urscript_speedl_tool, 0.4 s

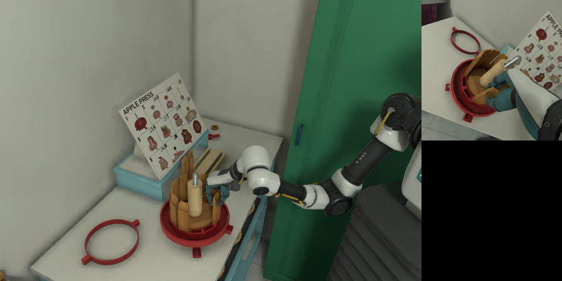R 44 727 755, -1 100 0, -89 -1 45, 7, tips 15 36 125, 25 58 126, 6 59 125, -10 40 61, -21 36 57. Base. Camera 1727, 2 55 84, 100 -3 0

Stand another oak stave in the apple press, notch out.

speedl(in_tool([0.000, 0.000, 0.000, 0.00, 0.00, 0.00]), a=5)
rq_move(185)
set_thumb([-0.003, -0.046, 0.005])
set_index([0.001, 0.038, 0.001])
set_middle([0.000, 0.036, 0.002])
set_ring([0.001, 0.000, 0.003])
set_little([-0.002, 0.003, 0.000])
set_base([0.000, 0.000, 0.000])
